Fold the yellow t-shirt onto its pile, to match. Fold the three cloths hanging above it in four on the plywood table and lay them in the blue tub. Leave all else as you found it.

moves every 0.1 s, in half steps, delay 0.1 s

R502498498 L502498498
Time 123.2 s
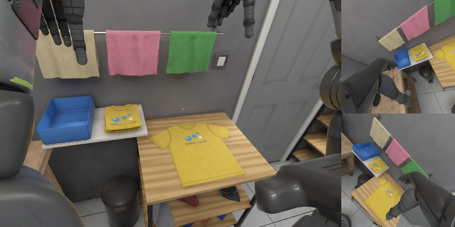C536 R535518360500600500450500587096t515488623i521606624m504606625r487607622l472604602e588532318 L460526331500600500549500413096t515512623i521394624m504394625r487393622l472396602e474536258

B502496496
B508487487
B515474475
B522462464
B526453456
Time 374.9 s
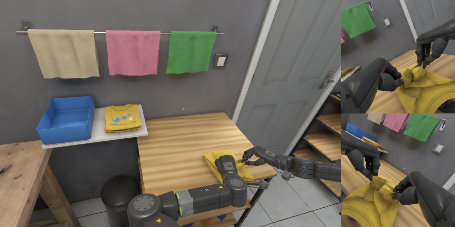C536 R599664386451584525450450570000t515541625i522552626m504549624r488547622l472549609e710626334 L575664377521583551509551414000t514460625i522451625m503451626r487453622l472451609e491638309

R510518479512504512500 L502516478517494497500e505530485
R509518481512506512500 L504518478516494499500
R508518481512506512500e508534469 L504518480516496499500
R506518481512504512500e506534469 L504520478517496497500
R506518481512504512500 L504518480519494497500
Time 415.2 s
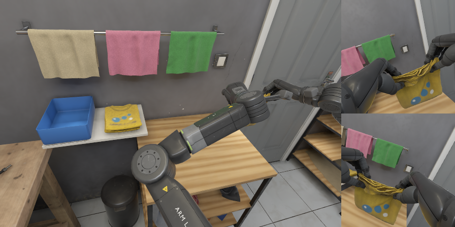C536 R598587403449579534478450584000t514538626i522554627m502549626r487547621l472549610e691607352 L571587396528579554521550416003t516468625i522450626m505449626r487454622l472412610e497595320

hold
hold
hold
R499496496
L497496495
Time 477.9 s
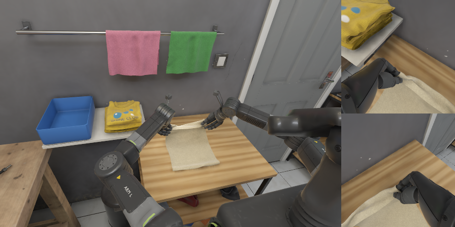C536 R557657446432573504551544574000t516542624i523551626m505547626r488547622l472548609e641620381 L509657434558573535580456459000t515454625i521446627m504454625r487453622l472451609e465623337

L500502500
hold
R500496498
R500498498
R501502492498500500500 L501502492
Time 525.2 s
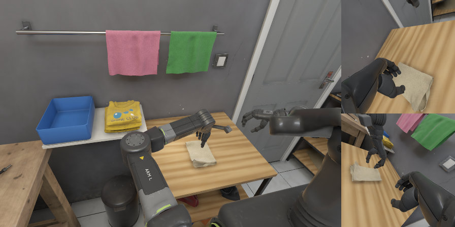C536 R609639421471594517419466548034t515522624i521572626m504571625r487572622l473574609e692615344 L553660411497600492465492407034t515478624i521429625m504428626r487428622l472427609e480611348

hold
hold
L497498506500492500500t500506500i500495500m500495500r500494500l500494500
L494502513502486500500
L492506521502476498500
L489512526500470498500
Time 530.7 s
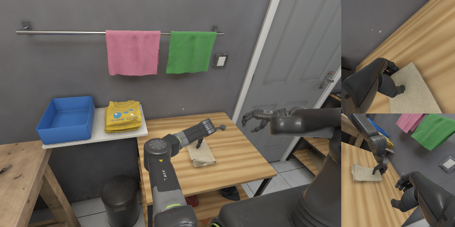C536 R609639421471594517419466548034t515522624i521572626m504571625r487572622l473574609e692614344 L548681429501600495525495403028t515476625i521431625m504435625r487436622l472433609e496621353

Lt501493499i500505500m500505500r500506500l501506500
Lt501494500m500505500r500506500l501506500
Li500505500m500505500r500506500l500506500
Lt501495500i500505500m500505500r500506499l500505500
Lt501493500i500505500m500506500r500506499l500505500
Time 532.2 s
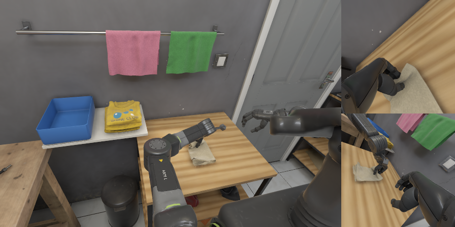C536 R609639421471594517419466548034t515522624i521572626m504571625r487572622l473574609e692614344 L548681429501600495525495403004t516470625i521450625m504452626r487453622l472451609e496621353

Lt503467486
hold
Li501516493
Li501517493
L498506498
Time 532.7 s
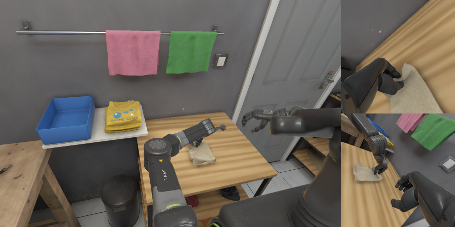C536 R609639421471594517419466548034t515522624i521572626m504571625r487572622l473574609e692614344 L548680429501600495525495403001t515467624i519449625m502453626r487453622l472451609e496621353

hold
L498504498t503468486i498517492
hold
hold
hold
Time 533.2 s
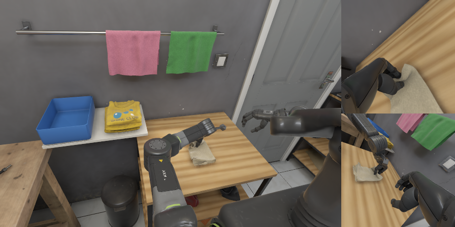C536 R609639421471594517419466548034t515522624i521572626m504571625r487572622l473574609e692614344 L548680429501600495525495403001t516467625i522450625m502453626r487453622l472451609e496621353

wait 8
L499490496502500500500
L499474492504502501500
L500452488506502499500
L501436484506500501500
L504428480508500501500
L502430476510500502500
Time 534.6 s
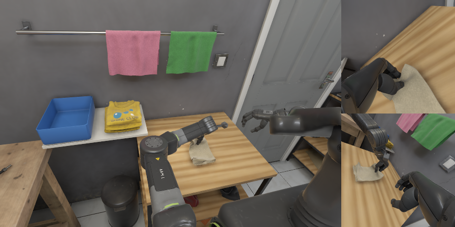C536 R609639421471594517419466548034t515522624i521572626m504571625r487572622l473574609e692614344 L548672427501600499525498403001t516467625i522450625m502453626r487453622l472451609e493618352

L503432474510500502500e482462499
L503434474509500504500
L500432476508500503500
L498430477506500501500
L496430479506500501500
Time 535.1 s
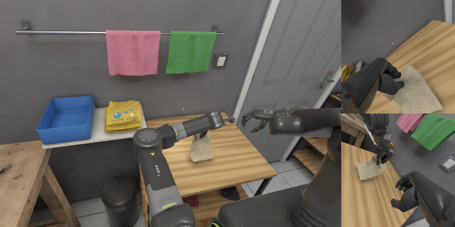C536 R609639421471594517419466548034t515522624i521572626m504571625r487572622l473574609e692615344 L549655422498600507524507403001t516467625i522450625m502453626r487453622l472451609e488609352

L492432478506500501500
L490432478506500501500e487462494
L487434479506500501500e485460491
L489444484
L492460488
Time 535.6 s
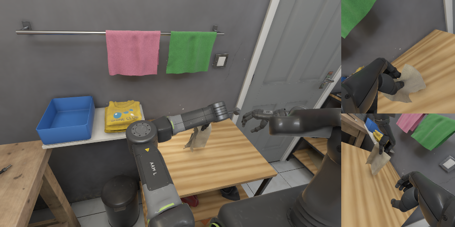C536 R609639421471594517419466548034t515522624i521572626m504571625r487572622l473574609e692615344 L547637417497599513524513404001t516467624i522450625m502453626r487453622l472451609e484600350

L493478493
hold
L498498498
hold
hold
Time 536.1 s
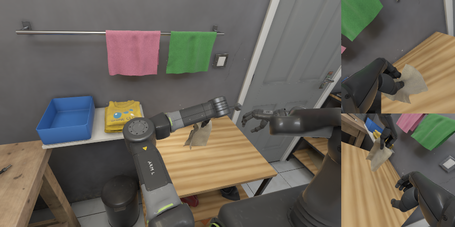C536 R609639421471594517419466548034t515522624i521572626m504571625r487572622l473574609e692615344 L546632416497599513524513404001t516467624i522450625m502453626r487453622l472451609e483597349

L498498498502500500500
hold
hold
hold
hold
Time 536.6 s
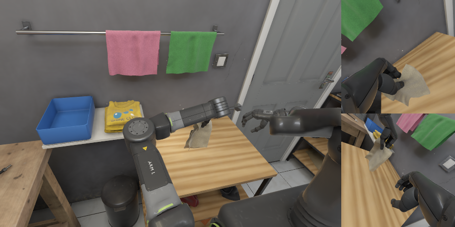C536 R609639421471594517419466548034t515522624i521572626m504571625r487572622l473574609e692615344 L546632416497599514524514404001t516467624i522450625m502453626r487453622l472451609e483597349

hold
hold
hold
hold
hold
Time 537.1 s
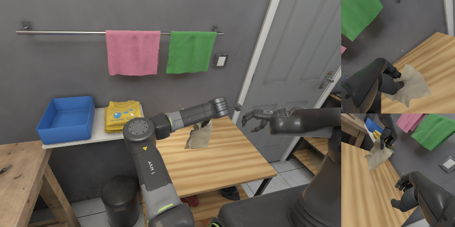C536 R609639421471594517419466548034t515522624i521572626m504571625r487572622l473574609e692615344 L546632416497599514524514404001t516467624i522450625m502453626r487453622l472451609e483597349

hold
hold
hold
hold
hold
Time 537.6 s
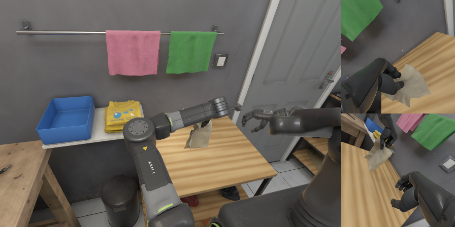C536 R609639421471594517419466548034t515522624i521572626m504571625r487572622l473574609e692615344 L546632416497599514524514404001t516467624i522450625m502453626r487453622l472451609e483597349

hold
hold
hold
hold
hold
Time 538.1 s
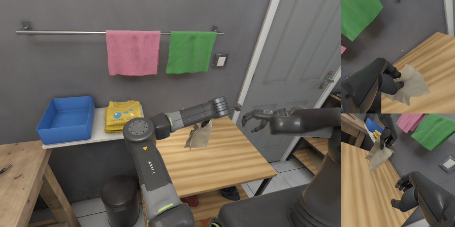C536 R609639421471594517419466548034t515522624i521572626m504571625r487572622l473574609e692615344 L546632416497599514524514404001t516467624i522450625m502453626r487453622l472451609e483597349

hold
R498492498496502501500 L487484494502500500500
R496486497493506505500 L474466489504500501500
R494476497490510508500 L458446486506500501500
R492470497486512510500 L446436482508500501500
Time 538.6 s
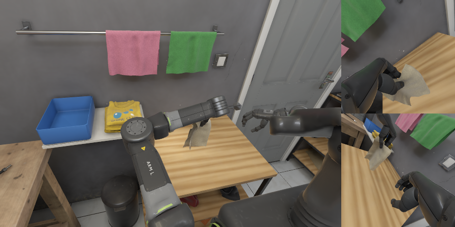C536 R608638421469594515421466551034t515522624i521572626m504571625r487572622l473574609e692614345 L543628415497599516524516404001t516467624i522450625m502453626r487453622l472451609e479595347

R492468497484514511500 L440432481508500503500
R492470499483514513500 L438432481508500503500e453468465
R494468497485516514500 L436436480508500501500
R492468497485516516500 L438442481508500501500
R492470497485518516500 L440450483508500501500
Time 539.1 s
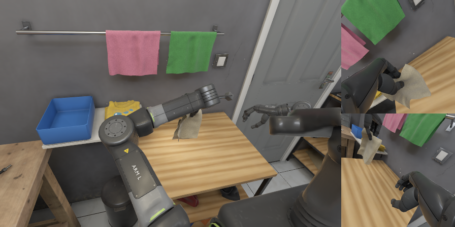C536 R607630420460591506433466566034t515522624i521572626m504571625r487572622l473574609e692613345 L527611411495597523524523406001t516467624i522450625m502453626r487453622l472451609e466588338

R492470497485518516500 L440454483506500501500
R492472497487518516500 L442458485506500501500
R492472497487518516500 L444462486506500503500
R493474495487520516500e500498498 L445464488506500503500e470490466
R493474495489520516500e506488491 L445466488506498501500e474490465
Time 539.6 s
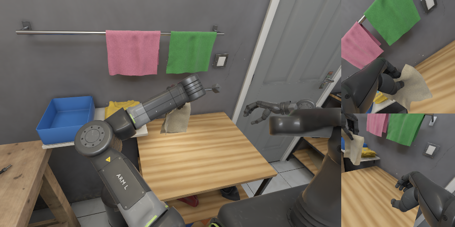C536 R605623420448585502450467580034t515522624i521572626m504571625r487572622l473574609e693612344 L512601408493596528523529407000t516467624i522450626m502453626r487453622l472451609e457586329

R493474495489520516500 L445468488
R493472495491518517500 L445470488504500501500
R491474494491518519500 L441472489504500501500
R491474494491520519500 L439474489506500501500
R491472494492520519500 L437476487
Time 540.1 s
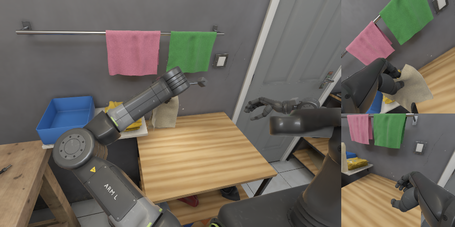C536 R603617419437577504468469589034t515522624i521571626m504571625r487572622l473574609e694610342 L499594406492595532523533408000t516467624i522450626m502453626r487453622l472451609e451586322

R489472492494520519500 L437476487504500501500
R487470492494520519500 L433476486504500501500
R487470494494520519500 L431478488504500501500e477506461
R487472494494520521500 L429480487e477504459
R485474491496520522500 L431482488504500501500e479504460
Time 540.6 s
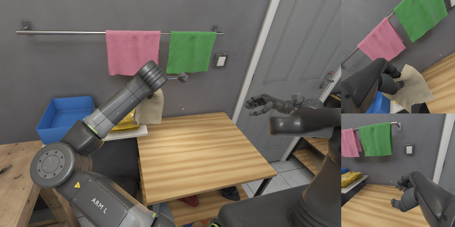C536 R599609418425564514492471595034t515522624i521571626m504571625r487572622l473574609e695609340 L481588403492593535523536410000t516467624i522450626m502453626r487453622l472451609e443589310

R487476492497516516500 L443484490
R491484494498512512500 L459492491
R496488497 L479492494
L492496497
hold
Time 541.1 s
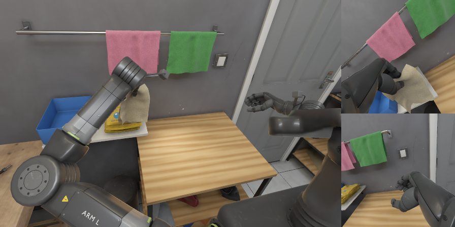C536 R597605418420556521506473596034t515522624i521571626m504571625r487572622l473574609e695609340 L470585401492593537523538410000t516467624i522450626m502453626r487453622l472451609e441589305

hold
hold
hold
R498498498 L500500498
hold
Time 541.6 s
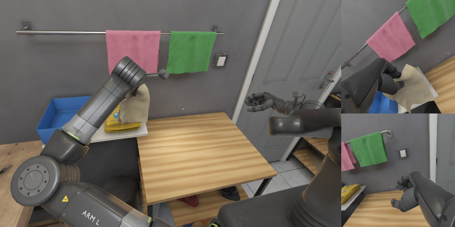C536 R597605418420556521506473596034t515522624i521571626m504571625r487572622l473574609e695609340 L470585401492593537523538410000t516467624i522450626m502453626r487453622l472451609e441589305

hold
hold
B500502500
B501508500
B502518500
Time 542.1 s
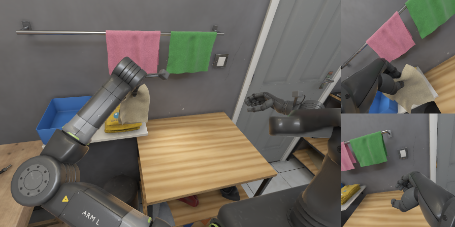C536 R597605418420556521506473596034t515522624i521571626m504571625r487572622l473574609e695609340 L470585401491593537523538410000t516467624i522450626m502453626r487453622l472451609e441590305

R492496497500500500500 B504529500
L489502496 B505540500
B506549500
B507555500
R500498498 B507560500
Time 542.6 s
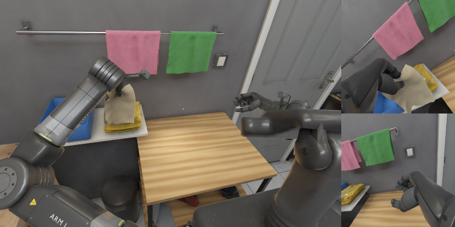C536 R579605415420556521506473596034t515522624i521571626m504571625r487572622l473574609e678609339 L453585399491593537523538410000t516467624i522450626m502453626r487453622l472451609e423590302

B508564500
B508566500
B508564500
B507562500
B507558500
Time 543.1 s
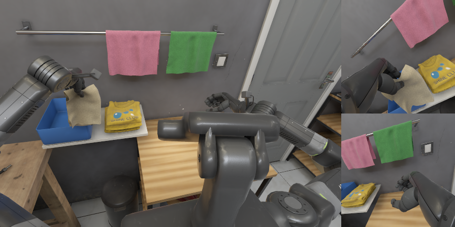C536 R545605411420556521506473596034t515522624i521571626m504571625r487572622l473574609e644609334 L418586395492593536523537410000t516467624i522450626m502453626r487453622l472451609e390590298

B507551500
B506543501
B504534500
B503524500
B501513500
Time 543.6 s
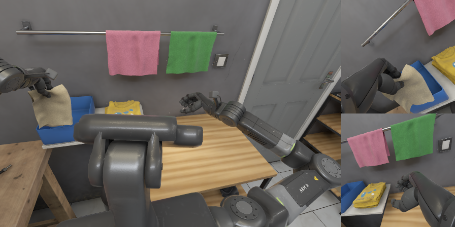C536 R518605407420556521506473596034t515522624i521571626m504571625r487572622l473574609e616609330 L391586391492593536523537410000t516467624i522450626m502453626r487453622l472451609e362589295

hold
hold
hold
hold
hold
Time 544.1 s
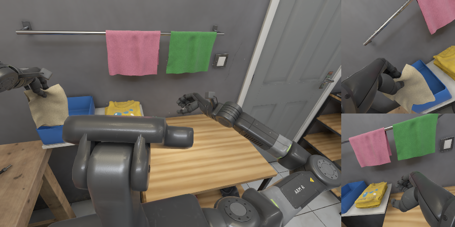C536 R517605407419556521506473596034t515522624i521571626m504571625r487572622l473574609e615609330 L391585391491593537523538410000t517467624i522450626m502453626r487453622l472451609e361589295

hold
hold
hold
hold
hold
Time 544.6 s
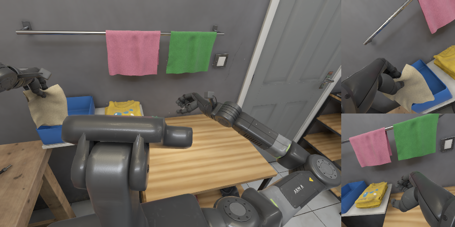C536 R516605407420556521506473596034t515522624i521571626m504571625r487572622l473574609e615609330 L390585391492593537523538410000t517467624i522450626m502453626r487453622l472451609e361590295

hold
hold
hold
hold
hold
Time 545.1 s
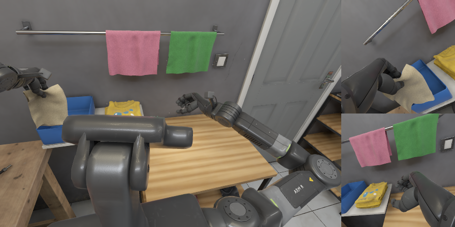C536 R517605407420556521506473596034t515522624i521571626m504571625r487572622l473574609e615609330 L390585391491593537523537410000t517467624i522450626m502453626r487453622l472451609e361590295

hold
hold
hold
hold
hold
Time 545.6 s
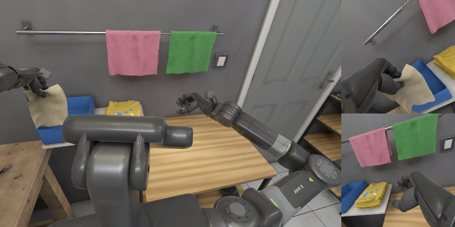C536 R517605407420556521506473596034t515522624i521571626m504571625r487572622l473574609e615609330 L390585391491593537523538410000t517467624i522450626m502453626r487453622l472451609e361590295

hold
hold
L500500510
L502502523498500500500
L503508537496500499500
L504516545496500501500
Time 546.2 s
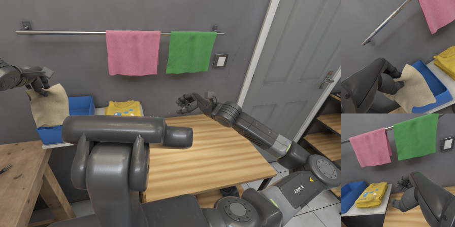C536 R517605407420556521506473596034t515522624i521571626m504571625r487572622l473574609e615609330 L390586395492593535523536410000t517467624i522450626m502453626r487453622l472451609e363589298

L503530539496500501500
L502542523496500499500
L499550508
L498554500498500500500
L499554496498500500500
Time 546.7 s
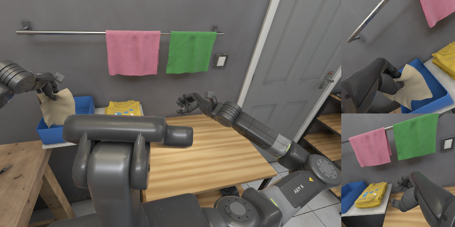C536 R517605407420556520506473596034t515522624i521571626m504571625r487572622l473574609e615609330 L391598401492594532523533408000t517467624i522450626m502453626r487453622l472451609e363594302

L498556498496500499500e493518493
L499554504e495518495
L498552510496500497500e496518497
L494548519
L490542531
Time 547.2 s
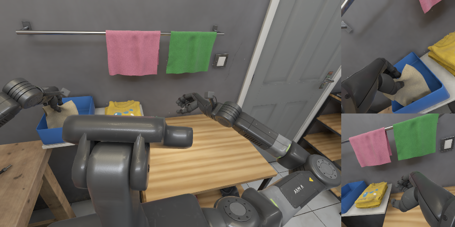C536 R517605407419556521506473596034t515522624i521571626m504571625r487572622l473574609e615609330 L390612404493595529523530407000t517467624i522450626m502453626r487453622l472451609e362598301

L489536539
L488528545
L487524548
L487522548
L488524547
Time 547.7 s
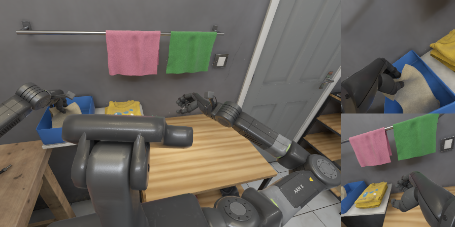C536 R517605407420556521506473596034t515522624i521571626m504571625r487572622l473574609e615609330 L387620415493596528523529407000t517467624i522450626m502453626r487453622l472451609e365601307

L488526545
L488532543
L488532543e521506528
L489534541
L489534539
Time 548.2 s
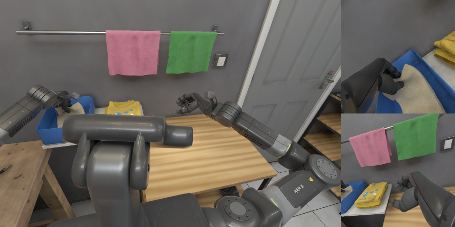C536 R517605407420556521506473596034t515522624i521571626m504571625r487572622l473574609e615609330 L384629428493596529523529407000t517467624i522450626m502453626r487453622l472451609e372604316

L489536539500500500500
L489536539
L489538539
L490538535
L491530529
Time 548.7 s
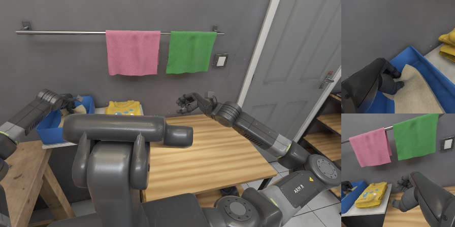C536 R517605407420556521506473596034t515522624i521571626m504571625r487572622l473574609e615609330 L381639438493596528523529407000t517467624i522450626m502453626r487453622l472451609e378608323

L494520519
L497510508
hold
hold
hold
hold
